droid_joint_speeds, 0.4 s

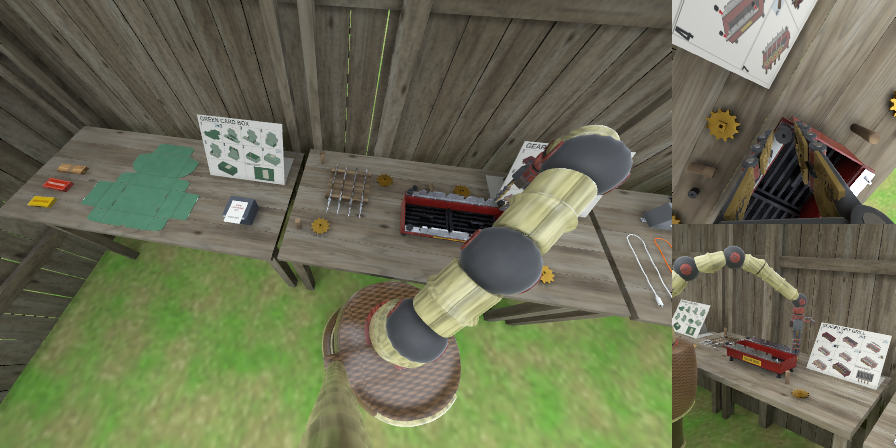R joints 57 40 23 62 0 55 -160, 426 -612 135, 0 0 -100, -97 -23 0, 33. Torso joints 269. Base. Camera 40 171 923, 46 -8 -88, -18 -98 0

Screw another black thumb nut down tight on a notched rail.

[0.00, 0.00, 0.00, 0.00, 0.00, 0.00, 0.00, 1.00, 0.000, 0.000, 0.000, 0.000]
